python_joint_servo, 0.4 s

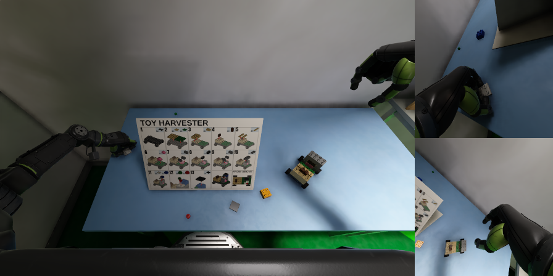R joints 66 82 -31 118 88 -89 25, 401 -359 1173, -1 0 -100, 99 17 -1, 27, tips 15 17 124, 15 76 125, 6 43 74, -10 41 66, -21 39 60. L joints 39 53 -56 60 107 -49 -70, 499 378 749, -1 0 -100, -62 79 0, 16, tips 17 -25 106, 17 -68 108, 6 -44 74, -10 -40 66, -21 -39 59. Torso joints 458. Base. Head 0 54. Camera 96 0 1417, 59 0 -81, 0 -100 0
right.servo_j([1.155, 1.426, -0.546, 2.065, 1.539, -1.558, 0.432])
right.gripper.move(0.027)
right.move_thumb(0.015, 0.017, 0.124)
right.move_index(0.015, 0.076, 0.125)
right.move_middle(0.006, 0.043, 0.074)
right.move_ring(-0.010, 0.041, 0.066)
right.move_little(-0.021, 0.039, 0.060)
left.servo_j([0.674, 0.918, -0.975, 1.045, 1.867, -0.849, -1.228])
left.gripper.move(0.016)
left.move_thumb(0.017, -0.025, 0.106)
left.move_index(0.017, -0.068, 0.108)
left.move_middle(0.006, -0.044, 0.074)
left.move_ring(-0.010, -0.040, 0.066)
left.move_little(-0.021, -0.039, 0.059)
torso.move(0.458)
base.move(0.000, 0.000, 0.000)
head.move(0.001, 0.943)

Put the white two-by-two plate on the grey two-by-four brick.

right.move_middle(0.006, 0.043, 0.073)
right.move_ring(-0.010, 0.041, 0.065)
right.move_little(-0.021, 0.039, 0.059)
left.gripper.move(0.001)
left.move_thumb(0.017, -0.031, 0.104)
left.move_index(0.018, -0.060, 0.105)
left.move_middle(0.006, -0.044, 0.071)
left.move_ring(-0.010, -0.040, 0.063)
left.move_little(-0.021, -0.039, 0.056)
